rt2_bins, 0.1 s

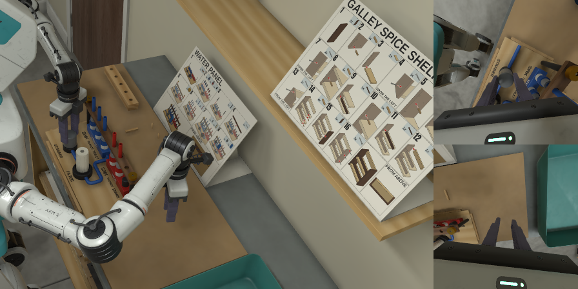R 456 -366 204, 0 -1 -100, -28 -96 1, 32. L 335 123 92, 0 0 -100, 83 56 0, 43. Base. Camera -77 -1211 1452, 44 57 -69, 87 -48 15

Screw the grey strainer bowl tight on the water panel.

0 128 128 128 128 128 128 192 128 128 128 128 128 120 148 128 128 128
